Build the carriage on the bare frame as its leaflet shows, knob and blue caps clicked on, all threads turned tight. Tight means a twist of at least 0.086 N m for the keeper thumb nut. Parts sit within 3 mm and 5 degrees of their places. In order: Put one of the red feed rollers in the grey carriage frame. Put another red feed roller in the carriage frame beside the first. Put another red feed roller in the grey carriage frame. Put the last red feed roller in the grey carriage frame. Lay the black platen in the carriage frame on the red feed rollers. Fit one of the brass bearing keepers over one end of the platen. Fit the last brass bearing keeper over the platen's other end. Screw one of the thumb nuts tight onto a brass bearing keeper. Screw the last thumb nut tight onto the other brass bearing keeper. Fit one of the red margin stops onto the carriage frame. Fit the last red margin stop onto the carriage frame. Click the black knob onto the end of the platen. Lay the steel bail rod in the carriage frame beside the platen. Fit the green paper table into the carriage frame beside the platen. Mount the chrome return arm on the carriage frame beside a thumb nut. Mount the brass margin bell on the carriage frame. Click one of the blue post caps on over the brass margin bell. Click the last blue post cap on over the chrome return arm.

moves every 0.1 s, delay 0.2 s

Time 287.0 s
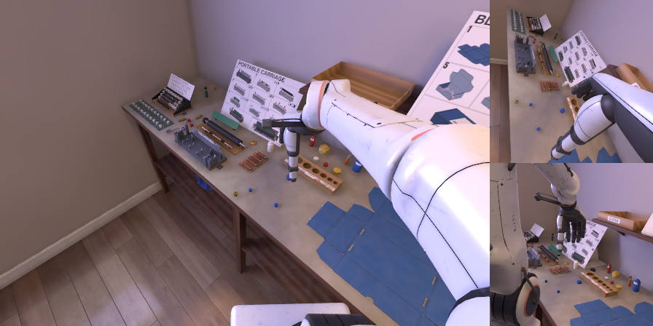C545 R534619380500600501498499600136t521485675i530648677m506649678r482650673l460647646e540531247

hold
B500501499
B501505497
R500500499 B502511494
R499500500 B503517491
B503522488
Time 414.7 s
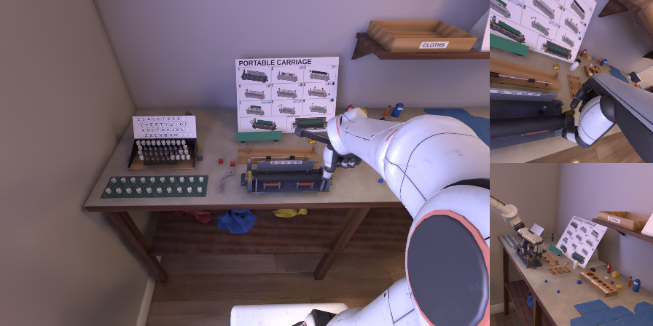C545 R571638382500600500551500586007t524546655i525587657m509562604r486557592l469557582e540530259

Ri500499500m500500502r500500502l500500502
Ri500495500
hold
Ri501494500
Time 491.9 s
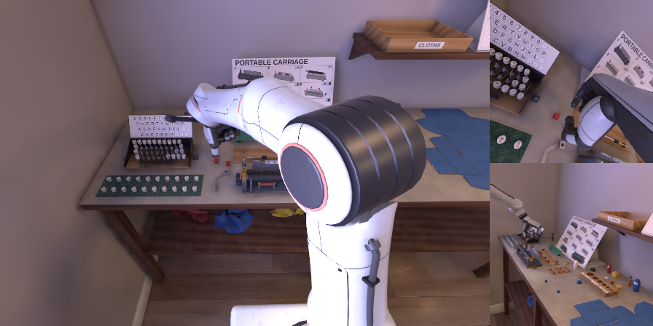C545 R477638408500600500507500600013t524542655i524591657m509562605r486557594l470556584e525536290

hold
hold
hold
R497510500500504500500
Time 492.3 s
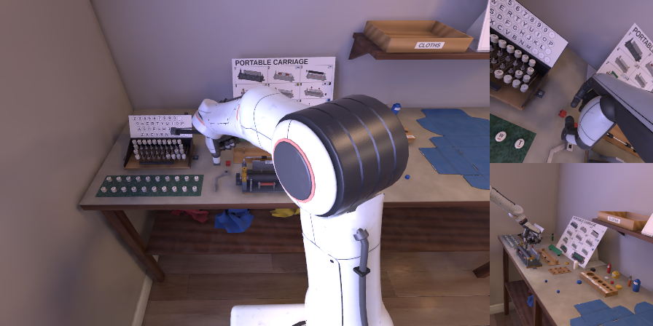C545 R477647408500600500505500600013t524542655i524591657m509562605r486557594l470556584e524538292

R493519500500507500500
R494520499
R498512499
R501506499
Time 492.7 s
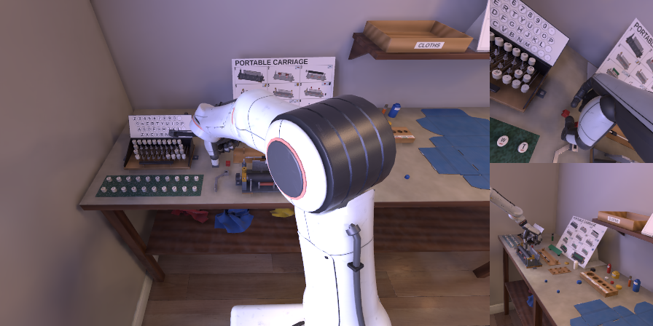C545 R475652408500600500511500599013t524542655i524591657m509562605r486557594l470556584e521540295

hold
hold
Rt500505500i500497500
Rt500508500i500495500
Rt500506500
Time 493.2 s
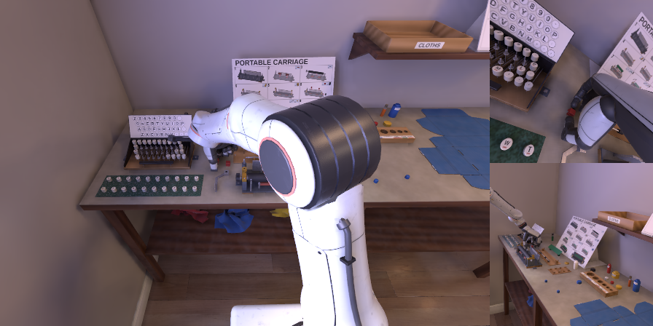C545 R475655409500600500511500599013t524542655i525591656m509562605r486557594l470556584e520540296

Ri500495500
Rt500501500i500495500
Rt500501500i500495500
Rt500503500i500495500
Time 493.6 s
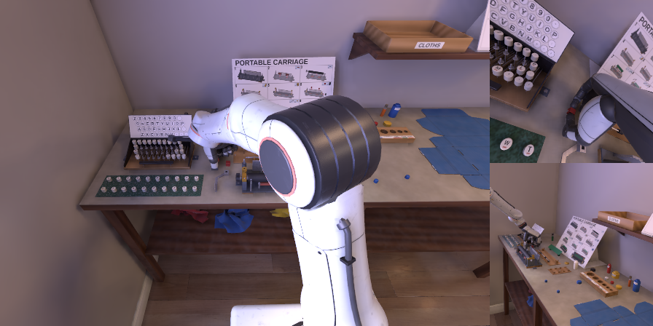C545 R475655409500600500511500599004t524549655i525586657m509562605r486557594l470556584e520540296

Rt500500499i500499499
Rt501503498i501496498m500500497r500500497l500500498
Rt501507496i501493496m500499495r500500496l501500496
Rr500500496
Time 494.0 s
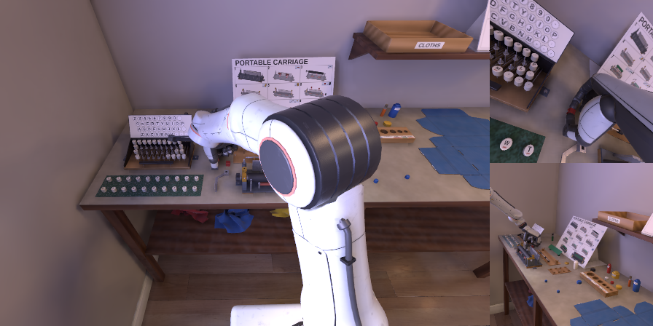C545 R475655409500600500511500599002t524550655i526582657m509562605r486557594l470556584e520540296

Rt501509497i501492497m500500495r500500496l501501496
Rm500500495r500500496l501501496
Rr500501496
Rm500500496r500501496l500501497
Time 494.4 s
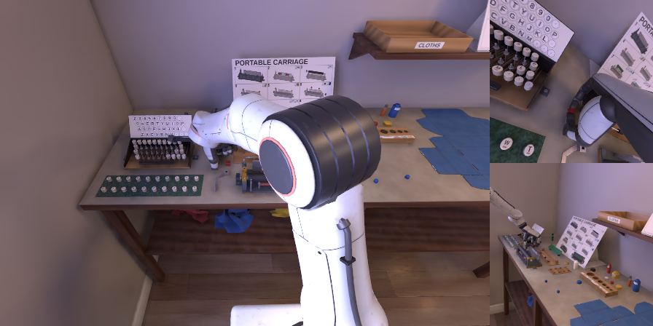C545 R475655408500600500511500599000t524551654i526581656m509562600r486557589l470556580e520540296

R501498499m500500496r500501496l500501497
R501492499
R501485499m500501496r500501497l500501497
R501474499
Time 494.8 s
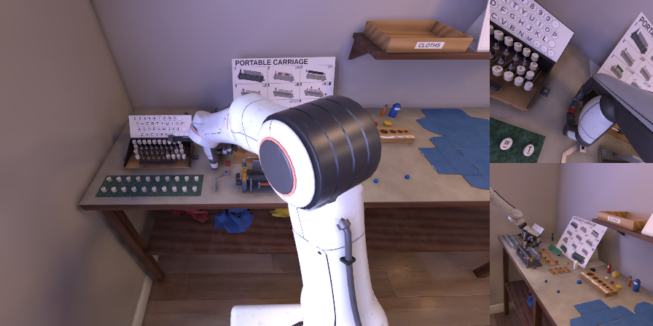C545 R475654408500600500511500599000t524551654i526581657m510562594r486557584l470558576e520540296

R501465499m500501497r499502498l500501498
R502460496501499500500
R504461491501497500500
R506464483501494500500m500501500r500502499
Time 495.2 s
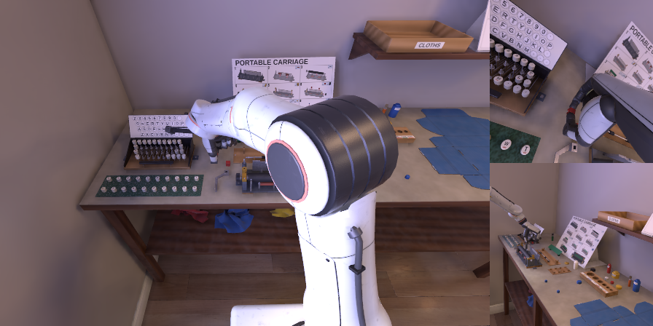C545 R475644408500600501512499599000t524551654i526581657m510563590r486559581l469559573e522538292

R508468478502492499500
R507482484502494499500
R503494494
hold
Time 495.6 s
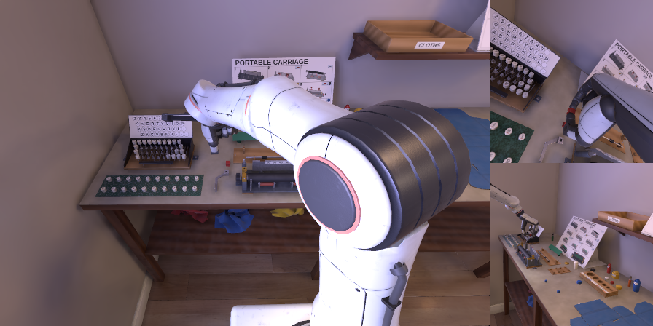C545 R477629402500600504504496600000t524551654i526581657m510564589r486561580l469559572e529533281

hold
hold
B500494500
B499484500
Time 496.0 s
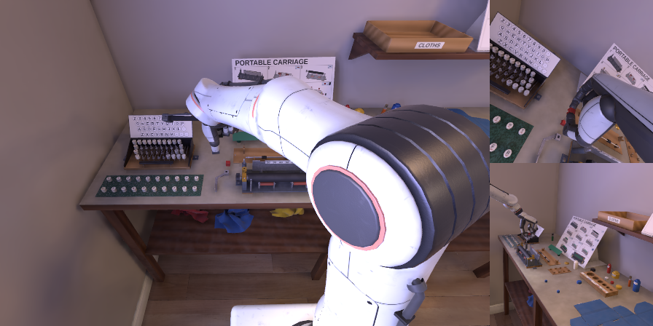C545 R477627401500600504502496600000t524551654i526581657m510564589r486561580l469559572e530533279

B497471499
B496461499
B495451499
B495444499
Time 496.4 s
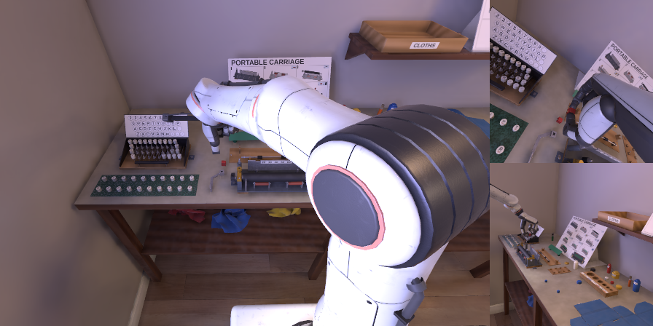C545 R478628401501600504502496600000t524551654i526581657m510564589r486561580l469559572e530533279

B494440499
B494437499
Ri502492495 B494436498
B494438498
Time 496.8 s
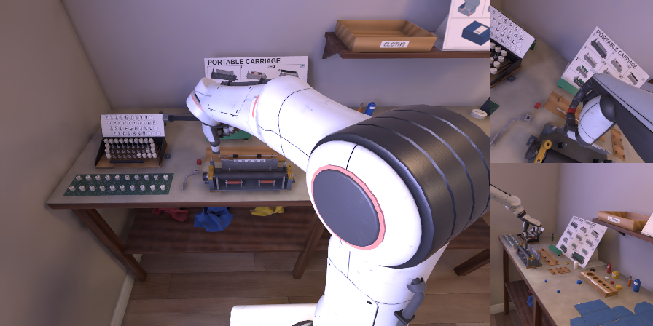C545 R478628401501600504502496600000t524551654i526581657m510564589r486561580l469559572e530533279

B495441499
B495447499
B496455499
B496463499
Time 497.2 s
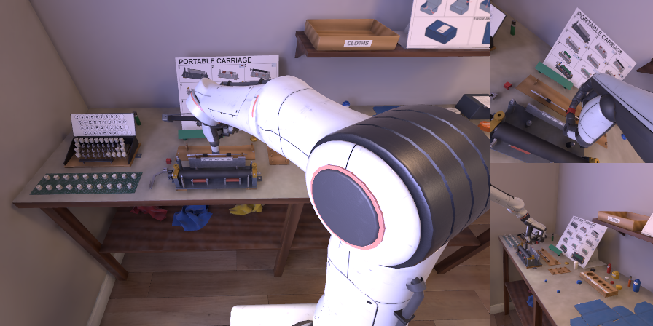C545 R477627401500600504502496600000t524551654i526581656m510564589r486561580l469559572e530533279

B497474499
B499486500
hold
hold
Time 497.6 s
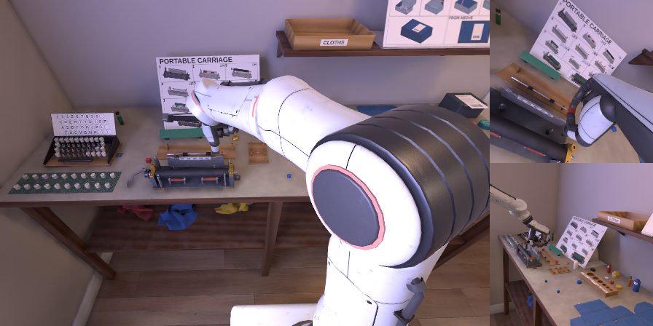C545 R477627401500600504501496600000t524551654i526581656m510564589r486561580l469559572e529533279

hold
hold
hold
R501517498
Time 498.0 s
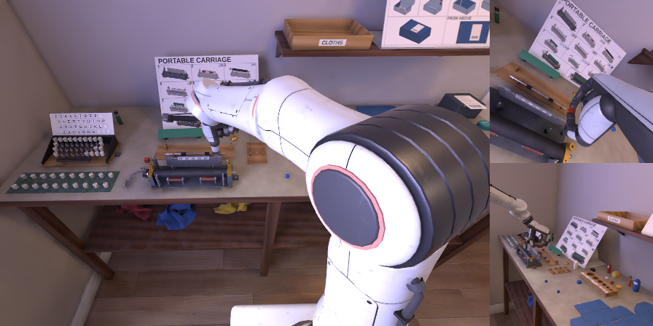C545 R477628401500600504502496600000t524551654i526581656m510564589r486561580l469559572e530533279

R501532496501499501500
R500526496
hold
R501498499
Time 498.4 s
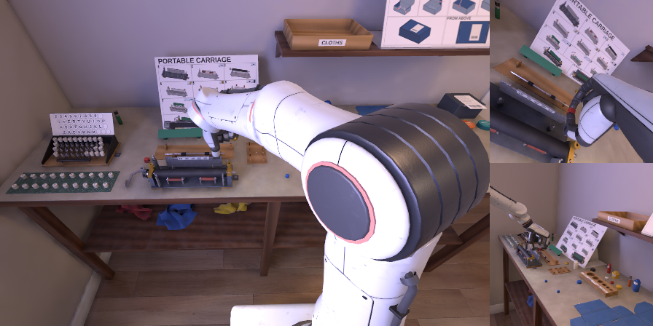C545 R477635400500600504501496600000t524551654i526581656m510564589r486561580l469559572e529533281

hold
hold
R502501499500501500500
R502503499500502500500
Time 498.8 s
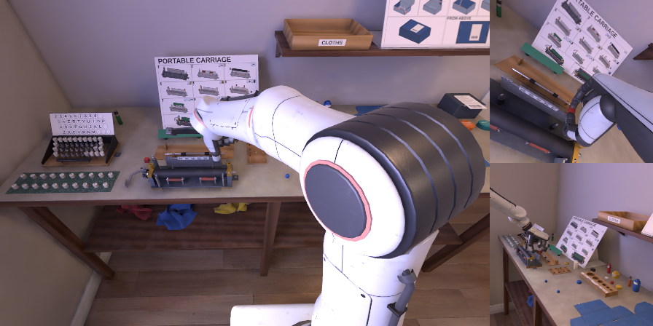C545 R477637400500600505501495600000t524551654i526581656m510564589r486561580l469559572e529533281

R502504500
R501504500
R501504499
R501504499
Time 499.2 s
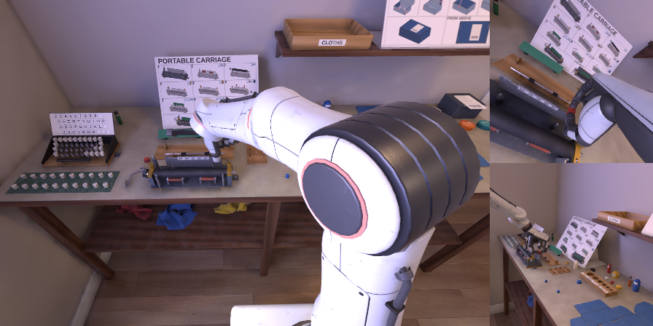C545 R478638400500600505503495600000t524551654i526581656m510564589r486561580l469559572e528533282

R501502499
hold
hold
R498500500
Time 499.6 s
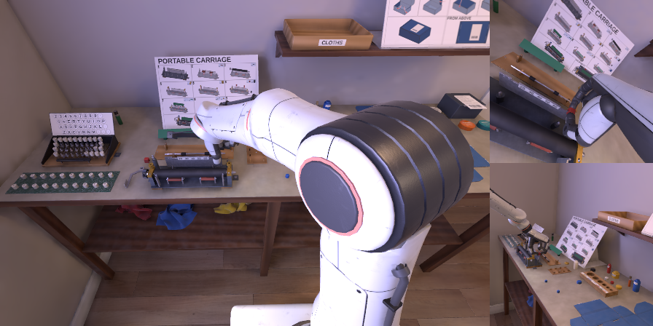C545 R478640400500600505503495600000t524551654i526581656m510564589r486561580l469559572e528534282

R495501499500500499500
R493501499500500493500
R491500499501500488500t502508497
R491500499501500487500
R494500499500500490500
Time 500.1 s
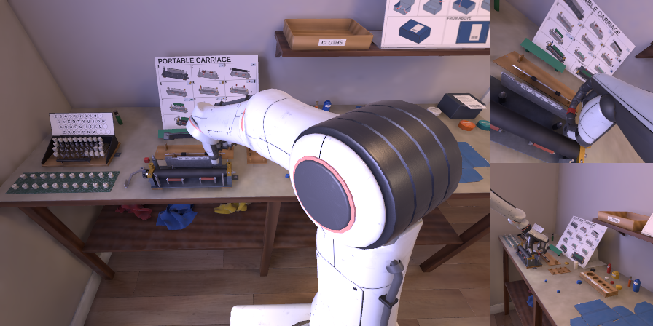C545 R476641400504600505502495600000t524551654i526581656m510564589r486561580l469559572e526534284

R496500499500500495500
R497499500
R500500499500500505500
R502501499500500511500
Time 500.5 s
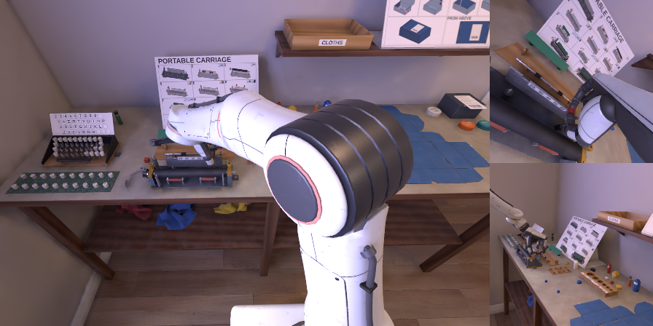C545 R473641400518598506502494600000t525551654i526581656m510564589r486561580l469559572e521536287

R503502500500500513500
R503502500500500512500
R502501499500500507500
R502499499500500503500
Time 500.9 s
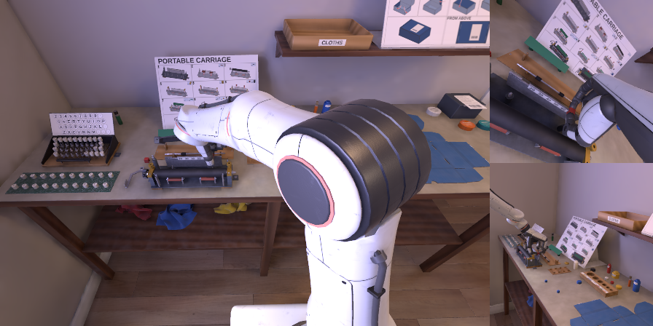C545 R473642400506600505502495600000t525551654i526581656m510564589r486561580l469559572e524535285

hold
hold
hold
Rt501504498i501496498
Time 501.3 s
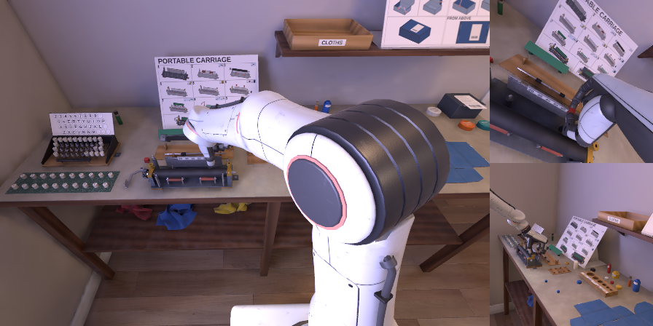C545 R473642400499600505503495600000t525551654i526581656m510564589r486561580l469559572e526535284

Rt499500500i500499500
R501500500t500499500i500501500
Rt500498500i500502500
R501499499t501498500i500502500
R501497499t500497500i499503500
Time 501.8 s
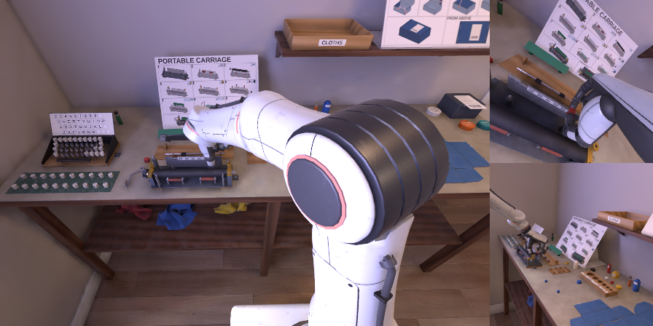C545 R473642400499600505503495600002t525550654i526582656m510564589r486561580l469559572e526535284

R501492499t500495500i499503499
R501487499t500495500
R501484499t500498500i500502500m500499505r500498503l501498503
R501485499i500502501m500499508r500496505l500498505
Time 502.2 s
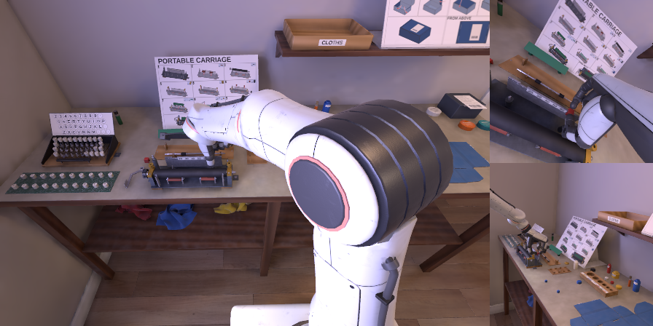C545 R473639400499600505503495600008t525545654i525586655m510564589r486561580l469559572e526534283

R501490499t500501501m499499508r500497509l501496506
Rm499500508r500499505l501498507
Rm499499507r500500503l501500505
Ri499500500m500500503r500500503l500501504
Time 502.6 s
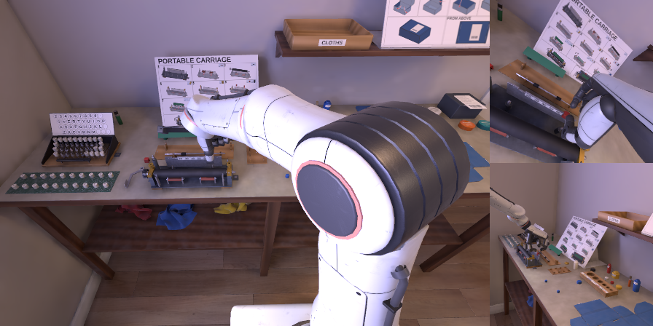C545 R473635400499600505503495600009t525545654i525588656m509563598r486557587l469556578e527534282

R501498499m500500503l500500503
R501490499m500500503r500500503
R501482499r500500503l501500502
R501485499r500500503l501500501
